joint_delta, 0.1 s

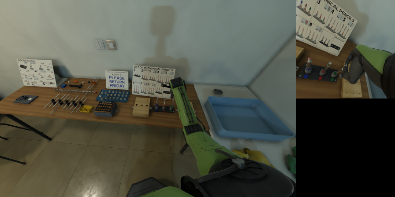R joints 33 22 84 -89 32, 616 -372 188, -2 1 -100, 77 -64 -2, 0, tips 18 35 106, 19 55 108, 6 44 64, -10 42 56. Torso joints 760. Base. Head -17 45. Camera 128 -24 737, 67 -20 -71, -29 -96 0

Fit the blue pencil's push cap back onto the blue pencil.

R556446433495431501t501505498i501495498m500500500r500500500 B500500500
